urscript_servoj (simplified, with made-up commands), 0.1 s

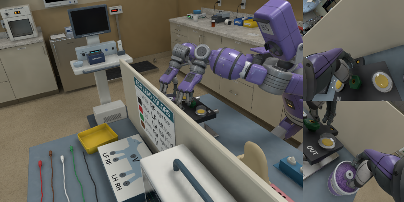R joints 132 45 -73 84 -101 78 -158, 644 -199 121, 0 0 -100, 96 29 0, 50, tips 15 14 125, 24 79 125, 6 79 125, -10 40 66. L joints 145 4 -87 59 69 -96 74, 657 -5 164, 1 0 -100, -92 -39 -1, 17, tips 1 -45 116, 24 -77 125, 6 -77 125, -10 -40 66. Torso joints 300. Base. Camera 1083 815 679, -28 -84 -47, -93 36 -10
right: servoj([2.2995, 0.7835, -1.2706, 1.4624, -1.7686, 1.3690, -2.7566])
right: rq_move(123)
right: set_thumb([0.015, 0.014, 0.125])
right: set_index([0.024, 0.079, 0.125])
right: set_middle([0.006, 0.079, 0.125])
right: set_ring([-0.010, 0.040, 0.066])
left: servoj([2.5383, 0.0739, -1.5135, 1.0374, 1.1985, -1.6741, 1.2970])
left: rq_move(211)
left: set_thumb([0.001, -0.045, 0.116])
left: set_index([0.024, -0.077, 0.125])
left: set_middle([0.006, -0.077, 0.125])
left: set_ring([-0.010, -0.040, 0.066])
set_torso([0.300])
set_base([0.000, 0.000, 0.0000])

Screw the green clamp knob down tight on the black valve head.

right: servoj([2.2954, 0.7890, -1.2699, 1.4641, -1.7672, 1.3652, -2.7596])
right: rq_move(122)
left: servoj([2.5624, 0.0984, -1.5147, 1.1277, 1.2365, -1.7244, 1.3585])
left: rq_move(121)
left: set_thumb([0.001, -0.009, 0.123])
set_torso([0.301])
